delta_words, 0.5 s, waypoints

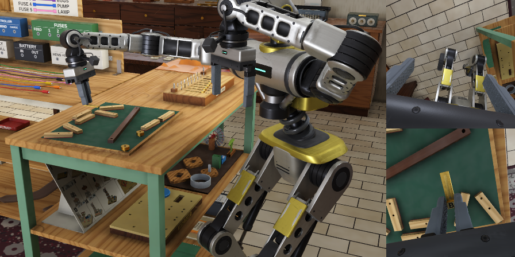R -358 488 1569, 19 98 -7, -37 0 -93, 13. L 94 332 1113, 0 100 0, -56 0 83, 110. Base. Camera 1371, 0 35 94, 100 -1 0

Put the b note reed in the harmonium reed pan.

R right 1 away 2 tipaway 0 close 13 L right 1 up 1 away 1 tipaway 0 B459504395
